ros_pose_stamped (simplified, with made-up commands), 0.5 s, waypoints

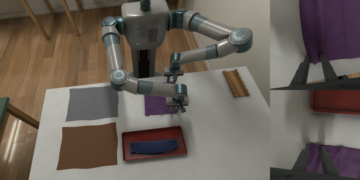R 604 115 874, 0 0 -100, -8 -100 0, 33. L 384 144 874, 0 0 -100, -8 -100 0, 34. Base. Camera 1036 -133 1934, -51 1 -86, 11 99 -6
right_pose: {position: {x: 0.6041, y: 0.1146, z: 0.8736}, orientation: {x: -0.999, y: 0.040, z: 0.000, w: 0.000}}
right_gripper: {position: 0.0329}
left_pose: {position: {x: 0.3835, y: 0.1436, z: 0.8736}, orientation: {x: 0.999, y: -0.040, z: 0.000, w: 0.001}}
left_gripper: {position: 0.0341}
base: {forward: 0.0000, left: 0.0000, turn_left: 0.000}

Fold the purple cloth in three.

right_pose: {position: {x: 0.6041, y: 0.1083, z: 0.8706}, orientation: {x: -0.999, y: 0.041, z: 0.001, w: 0.000}}
right_gripper: {position: 0.0268}
left_pose: {position: {x: 0.3826, y: 0.1374, z: 0.8708}, orientation: {x: 0.999, y: -0.040, z: 0.000, w: 0.001}}
left_gripper: {position: 0.0261}
base: {forward: 0.0000, left: -0.0001, turn_left: -0.001}
